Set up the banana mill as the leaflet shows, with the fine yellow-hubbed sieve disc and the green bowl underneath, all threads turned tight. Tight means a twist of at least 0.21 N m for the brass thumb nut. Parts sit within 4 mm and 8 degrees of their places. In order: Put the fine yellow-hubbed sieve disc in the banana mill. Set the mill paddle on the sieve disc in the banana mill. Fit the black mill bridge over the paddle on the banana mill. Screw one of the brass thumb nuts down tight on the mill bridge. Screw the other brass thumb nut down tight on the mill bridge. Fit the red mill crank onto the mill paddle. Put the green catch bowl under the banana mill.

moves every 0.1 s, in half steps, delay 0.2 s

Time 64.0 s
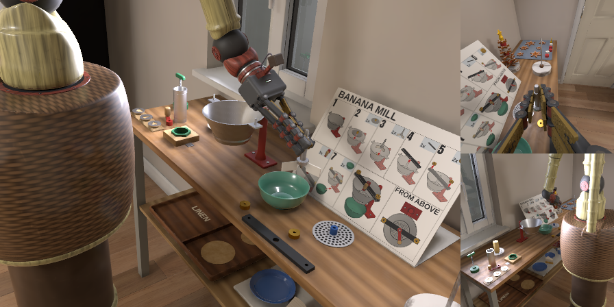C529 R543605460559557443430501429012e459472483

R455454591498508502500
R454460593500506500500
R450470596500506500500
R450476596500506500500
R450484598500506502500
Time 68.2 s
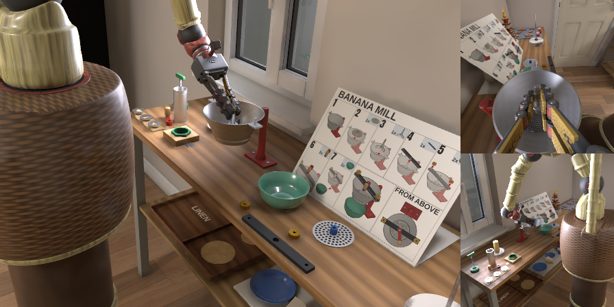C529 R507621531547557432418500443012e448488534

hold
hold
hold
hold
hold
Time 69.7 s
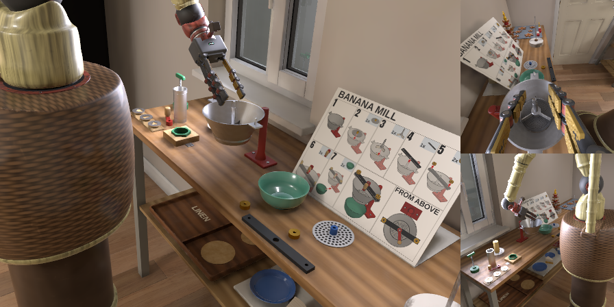C529 R506607528545563436418501443050e445473525

R530458406519500514500
R530464406519500514500
R529476400519500514500
R530490398521500514497
R529516402521500514500
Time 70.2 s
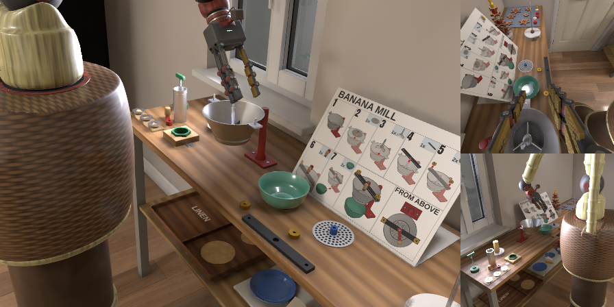C529 R514596503535579450418500442050e444455498

R527542411521498514500
R523564424519498514500
R519580435519500514500
R517586442519500514500
R515586442519498513500
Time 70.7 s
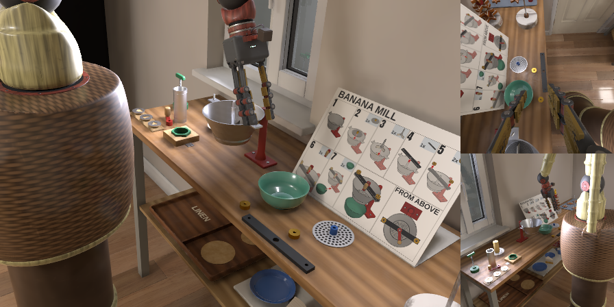C529 R522603479523592468419500442047e452451482

R515584442519498513500
R515584442519498513500
R515582444519500513497
R514582446519500513500
R512578451517498511500
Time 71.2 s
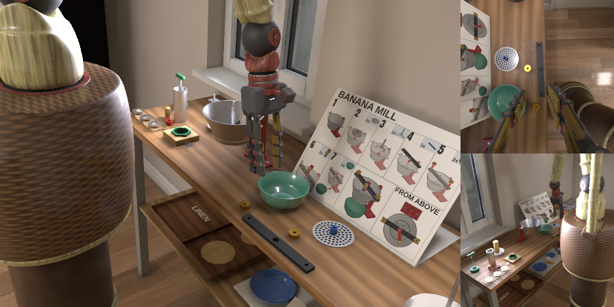C529 R527627464510598485419500441047e477462470

R510572457514498509500
R505556474509498506500
R498542490
R496522501
R496506503500500498500
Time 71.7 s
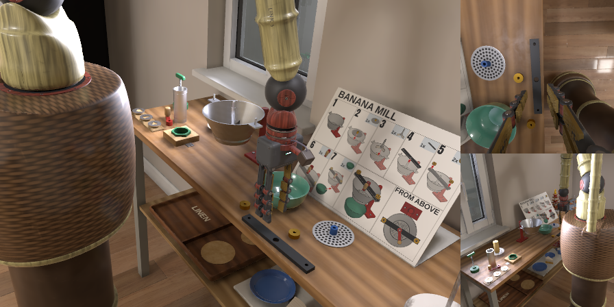C529 R531647452500600500419499441044e497478455

hold
hold
hold
hold
R496496501
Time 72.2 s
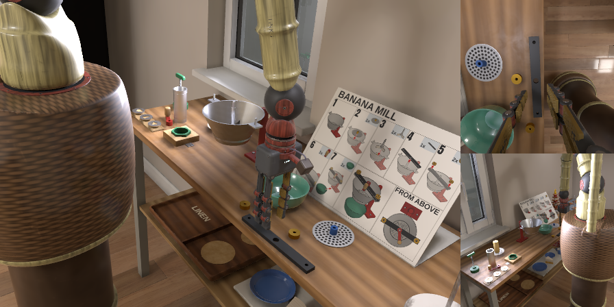C529 R530650452500600500420500441044e498481455

R495496503
hold
hold
hold
R500514502
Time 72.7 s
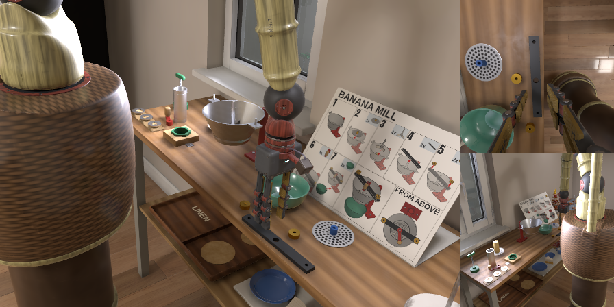C529 R530650452500600500420500441044e498481455

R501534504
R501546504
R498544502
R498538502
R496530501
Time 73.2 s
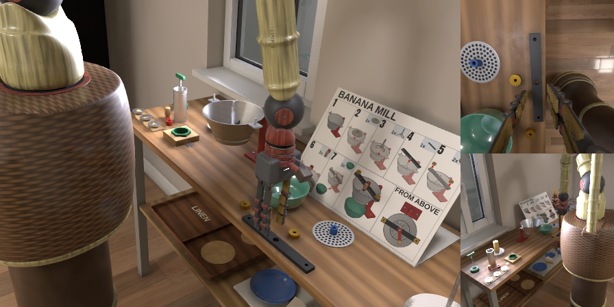C529 R531657453500600500420500441044e501487455

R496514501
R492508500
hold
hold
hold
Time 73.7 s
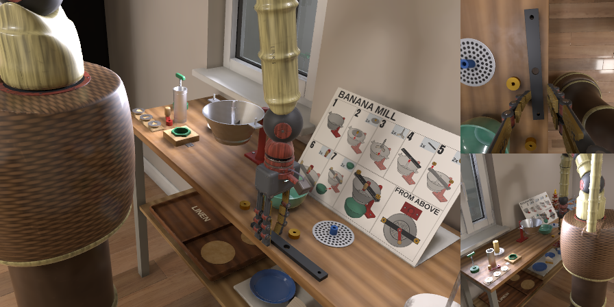C529 R531663453501600500420500441043e503492455

R494478499
R497454495500498502500
R514434477500496500500
R530430457500494500500
R542438445500494500500
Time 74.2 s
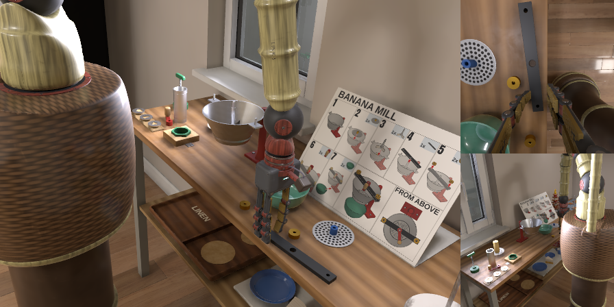C529 R531660453500600500420500440043e502489455

R542454447500494502500
R528488466
R510516488
R496518501
R495504503
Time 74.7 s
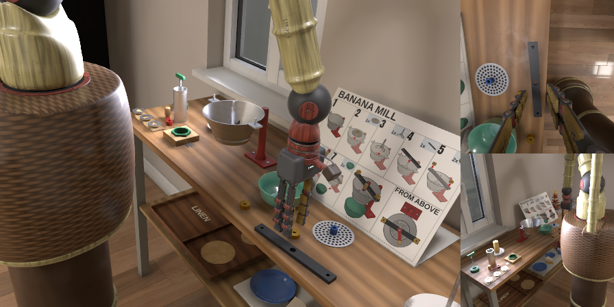C529 R540647441500600500423500437044e499482448

hold
hold
hold
hold
R504516499500498498500
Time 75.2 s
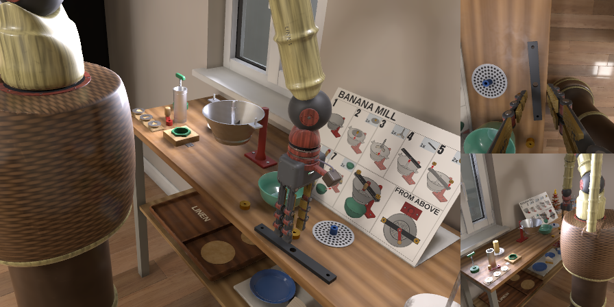C529 R541650441499600500423500436044e500484448

R508534498500496498500
R506546499500496500500
R506544499
R500538500
R498530500
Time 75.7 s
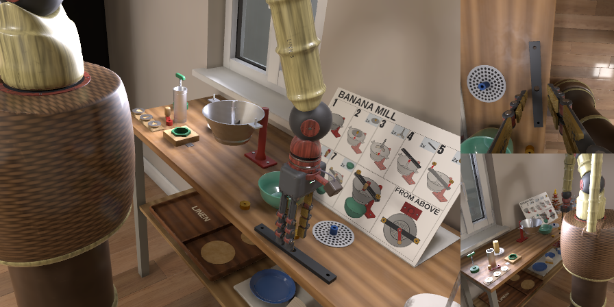C529 R542657441500600500424500435044e502490447

R496516501
hold
hold
R498496498500500498460
R498496498500500498460
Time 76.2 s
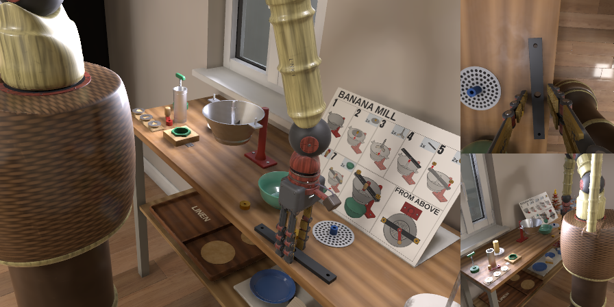C529 R543664441500600500424500435044e505496447

R498496500500500500460
hold
hold
R498496498500500500460
hold
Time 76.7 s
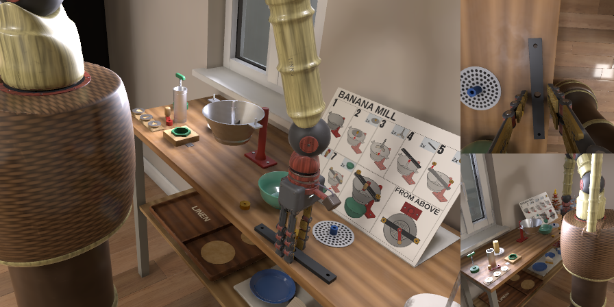C529 R543664441500600500424500435041e505496447

hold
hold
hold
R498494500
R496476503
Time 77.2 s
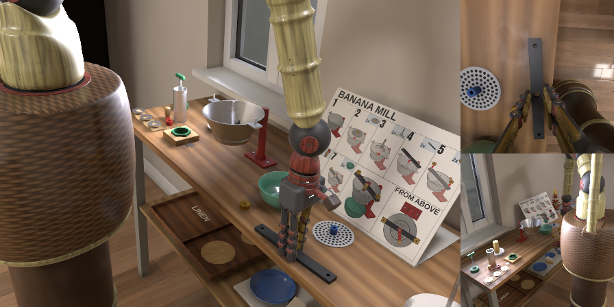C529 R543664441500600500424500435026e505496447

R495454505
R488432521
R477420539
R470416555500502500500
R466416562
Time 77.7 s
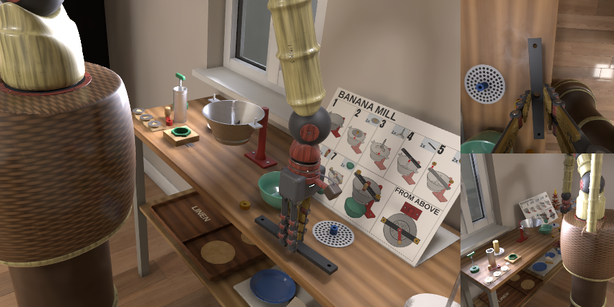C529 R542656442500600500424500435026e502489449

R466418564502502502500
R466418564502502502500
R466418564500502502500
R464416564500504502500
R464416566
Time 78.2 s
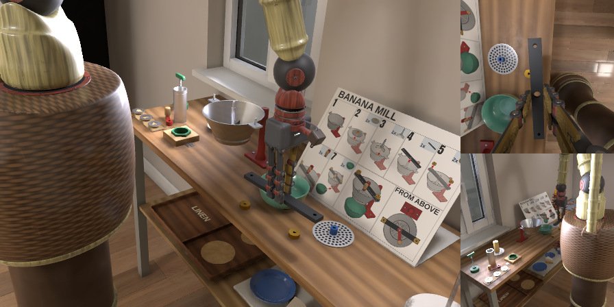C529 R534635458501600500423500436026e491469460

R464420566502502502500
R463424571502502502500
R462430575
R459438582500502502500
R456448586500504502500
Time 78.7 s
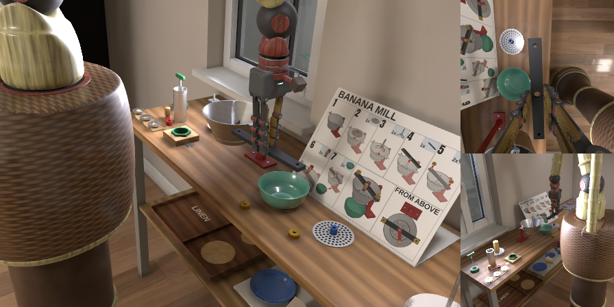C529 R526616474500600500422500438026e475451471

R453460589
R452468593502502500500
R450478596
R450486598502502502500
R448494598
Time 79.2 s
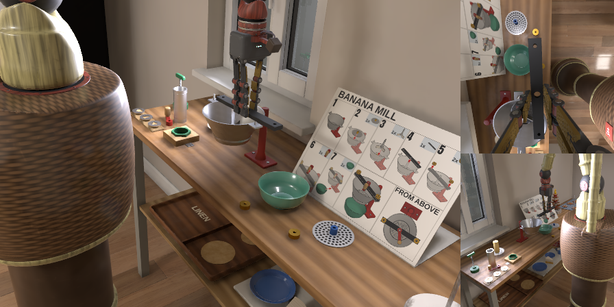C529 R513602498501600499420500440026e461442482

R450496596502504502500
R456502586
R463512571
R478524541
R493530514
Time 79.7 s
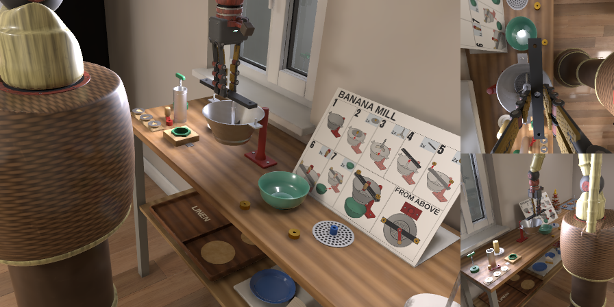C529 R502600521501600499419500442026e454441495

R500520500
R501506496
hold
hold
R521498504
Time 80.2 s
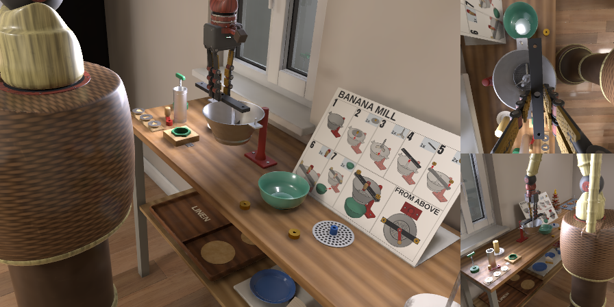C529 R498606529500600500419500442026e456444499

R542500508500502500500
R544504507e535516511
R531504504
R516502501
R504504497
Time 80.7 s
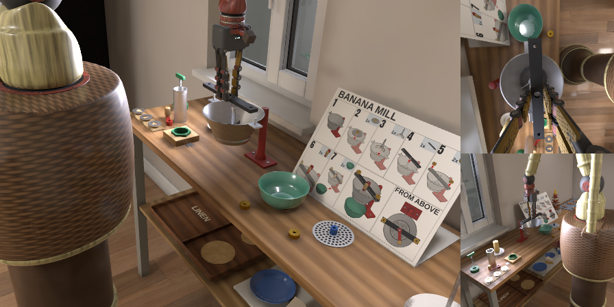C529 R505607530499600500418499443026e460447501

R500512498
R500520500
R500524500
R500520498
R499512496
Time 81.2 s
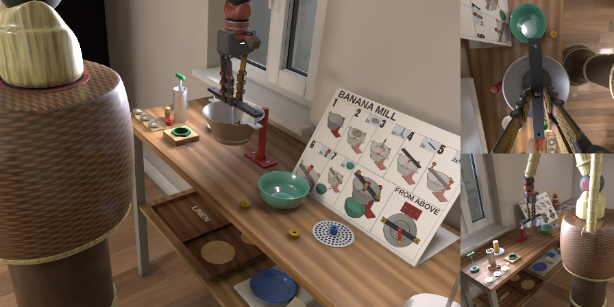C529 R507610530500600500418500443026e464449502

hold
hold
hold
R498496498
hold
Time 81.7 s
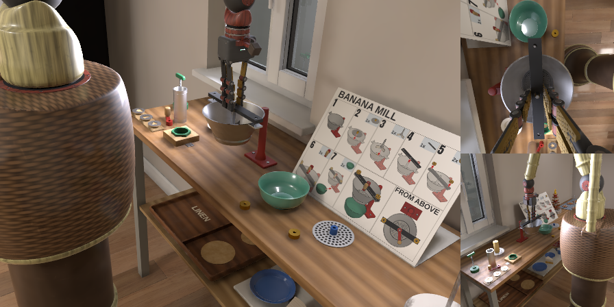C529 R507614530500600500418500443026e465451503

R498502498
R498510500
R498514500
R500510500
R500504500502500500518
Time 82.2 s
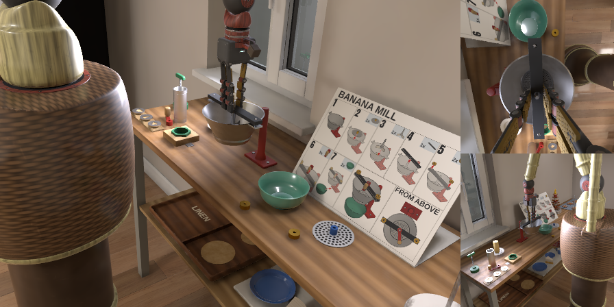C529 R507615531500600500418500443026e466452504

R500500500
hold
hold
hold
hold
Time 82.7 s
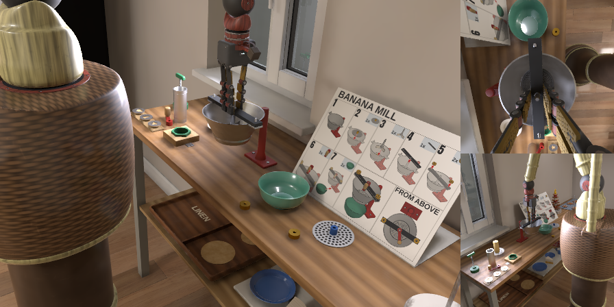C529 R507616531500600500418500443026e467453504

hold
hold
R498484498
R498462498
R501446485500510500500
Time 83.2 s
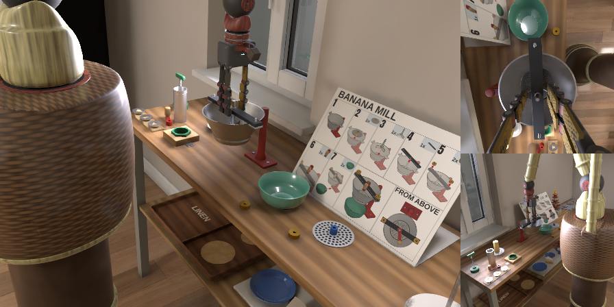C529 R507617531500600500418500443044e467453504

R503442463500530500500
R509454435500548500500
R516474407500556500500
R519496390500560502500
R520510386498564502500
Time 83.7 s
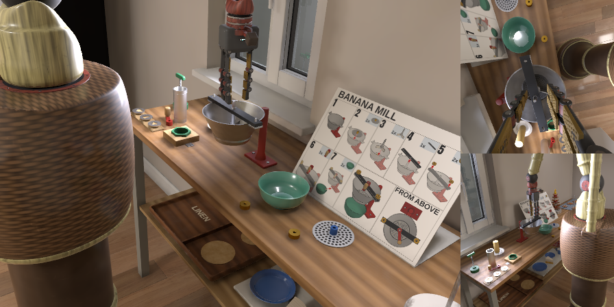C529 R508605524501600501409501460044e461445496

R519524392498568500500
R515544403498572500500
R510568418498574500500
R508588437498572498500
R505602454498566498500
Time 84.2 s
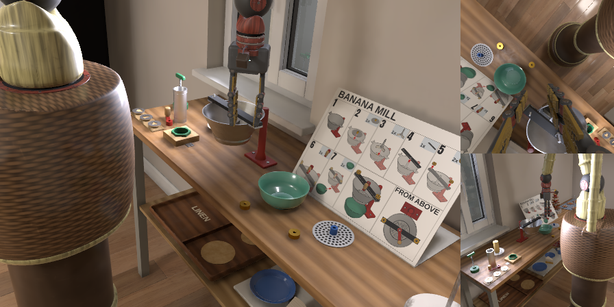C529 R514610496500600501402499518044e468447482

R503606467498562498500
R501604473500558498500
R500598478500552498500
R499582484500536498500
R499560494500516498500
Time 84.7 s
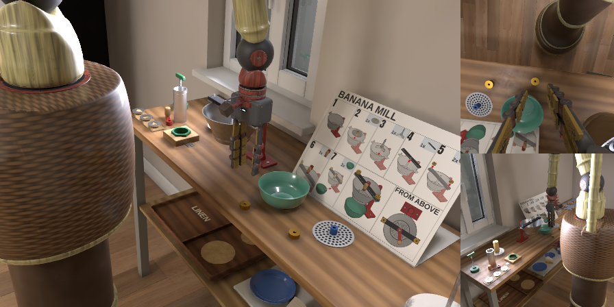C529 R516639483500600500433500574044e486466478

R498534500500504498500
R496512501
hold
hold
hold
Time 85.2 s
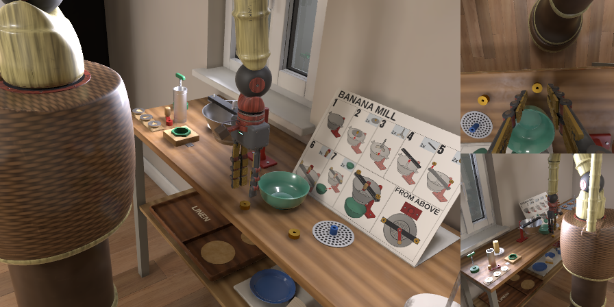C529 R516650482500600500442500582044e493478478

R500516500
R500534502
R498544502
R500542502
R498538500
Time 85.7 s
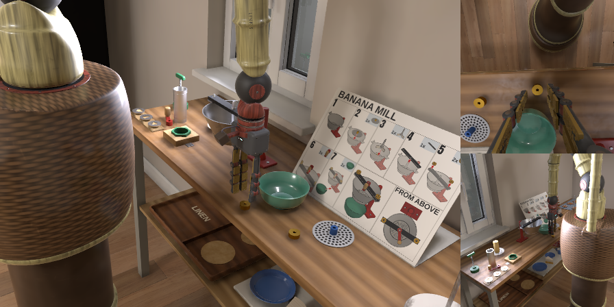C529 R517655482500600500442500582044e495482478

R498530500
R496516499
hold
R498496500
R498496500
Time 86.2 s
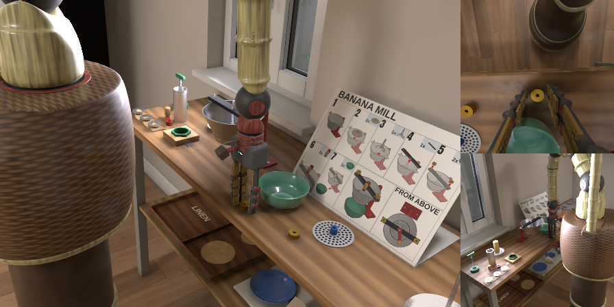C529 R517664482500600500442500582044e499491479

R498496500500500500460
R498496500500500500460
R498496500500500500460
hold
R498496498500500500461
hold
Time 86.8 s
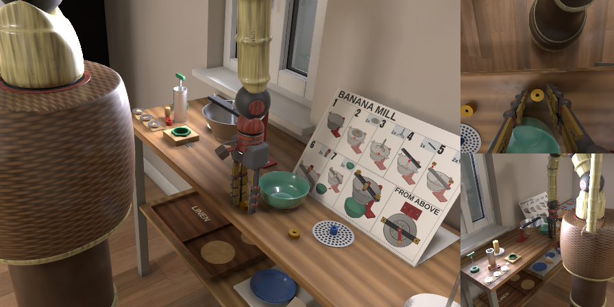C529 R517664482500600500442500582039e499491479

hold
R496498501
R496494501
R496476501
R495452503500496500500
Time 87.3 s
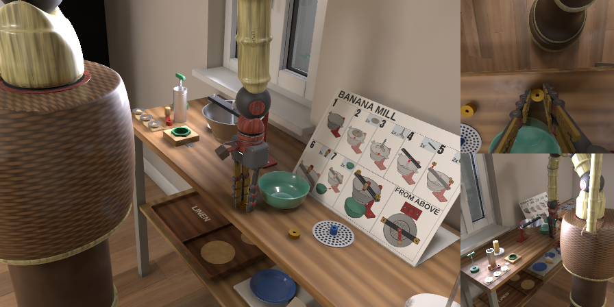C529 R517664482500600500442500582026e499491479

R480430512500474500500
R461418520500450500500
R451412528500434500500
R445410532500424500500
R442410534500418500500
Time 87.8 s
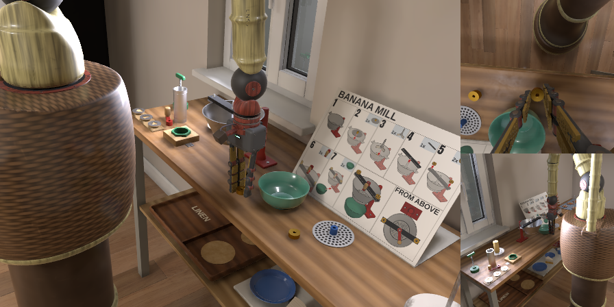C529 R513651485500600500428500570026e493478480

R441410532500418502500
R441410532498418502500
R440412535498418502500
R440416539500418500500
R444424544500418502500
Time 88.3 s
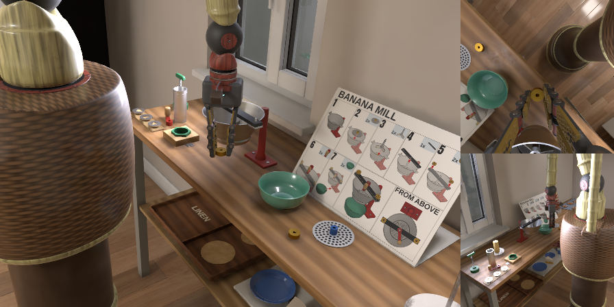C529 R498627493501600500400501504026e474456485

R452444563500418502500
R462466583500418502500
R479480598500416502500
R499482604500416502500
R515480605502418502500
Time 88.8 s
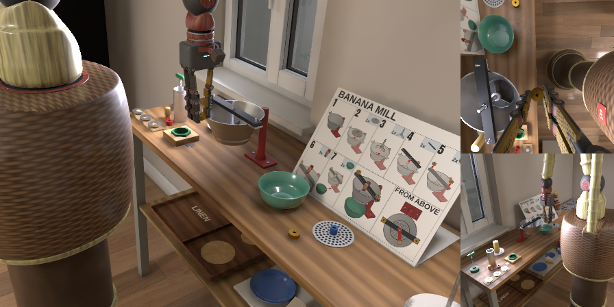C529 R485611507501600500424500435026e455442492

R525474603502418502500
R529472602502418502500
R529474600502420500500
R525484593502426500500
R522494577502438500500
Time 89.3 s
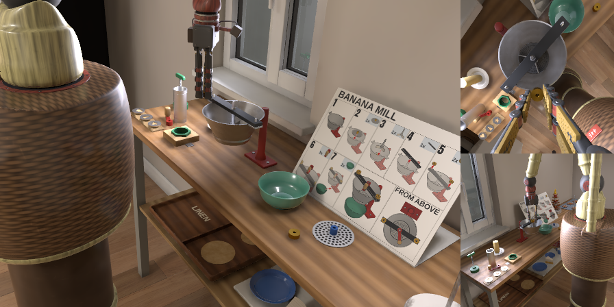C529 R488606535500600499490499401026e451443503

R513512544502464500500
R505526513502486500500
R499520496
hold
hold
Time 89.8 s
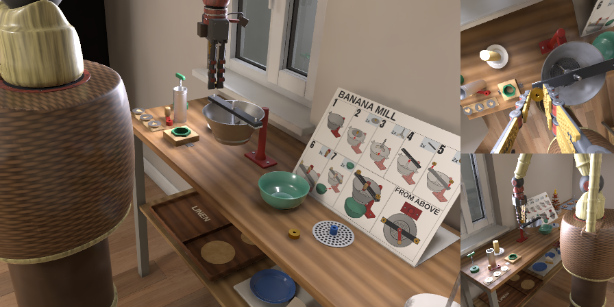C529 R493607552500600499534499406026e454448512

R500498498
hold
R502500498500490500500
R501502496502478500500
R499504494502478500500
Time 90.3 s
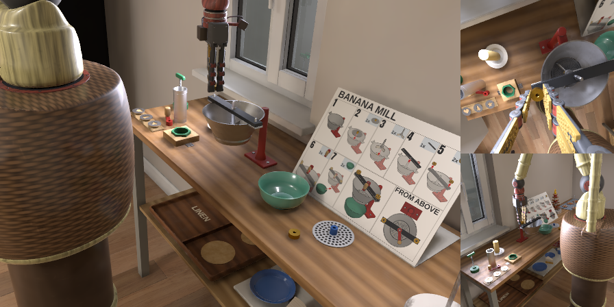C529 R492609551500600500534500406026e454449513

R499504494500484500500
R499506496500490500500
R502508498
R502510498
R499510496
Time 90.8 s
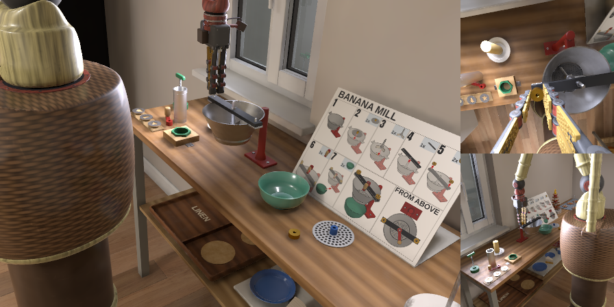C529 R493610551500600500548500412026e455450513

R499508496
R500506498
R500504498
hold
hold
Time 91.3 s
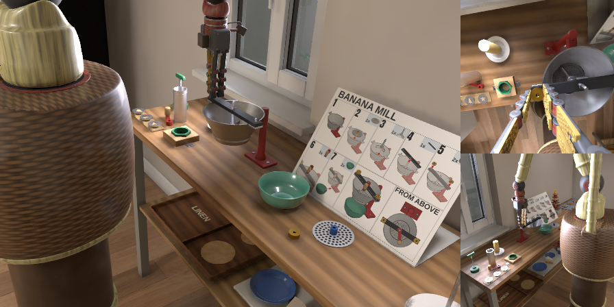C529 R493613551500600500548500412026e456451514

R500504498500546500500
R500504498500592502500
R500504498500612502500
R500504498502614502500
R499504496502614500500
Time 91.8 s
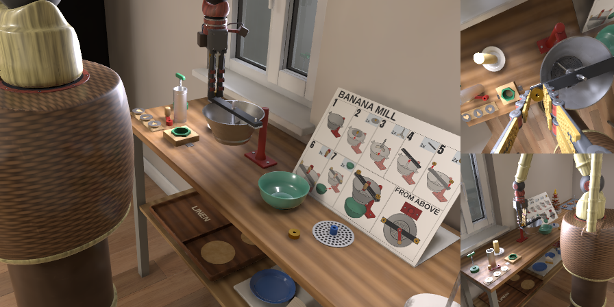C529 R493613551500600500528500404026e457452514

R499504496502616502500
R499504496502616502500
R497504495502616502500
R497504495500614500500
R497504495500614502500
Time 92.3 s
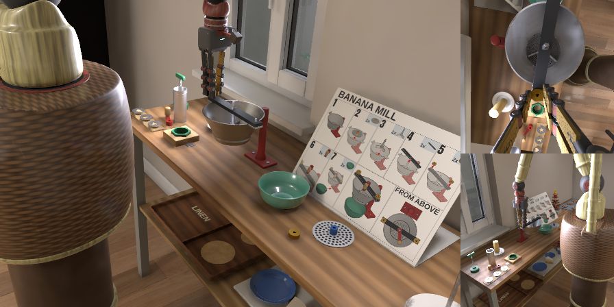C529 R493613551500600500425500434026e456452514

R497504495500614502500
R495504495500616502500
R495504495500616502500
R495504495500616502500
R495504495502614502500
